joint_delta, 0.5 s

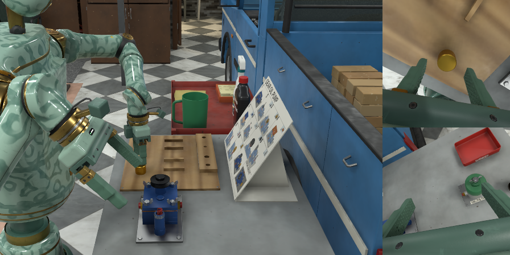R joints -5 61 53 141 120 -127 -98, 352 -431 345, 68 -2 -73, -15 -98 -12, 110. L joints 83 54 -108 130 -141 88 76, 322 210 60, 1 0 -100, 34 -94 0, 62. Torso joints 380. Base. Camera 438 -1152 763, 3 91 -40, 100 -3 1

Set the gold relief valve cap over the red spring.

R500500499500499500500500 L487494498491487496516490
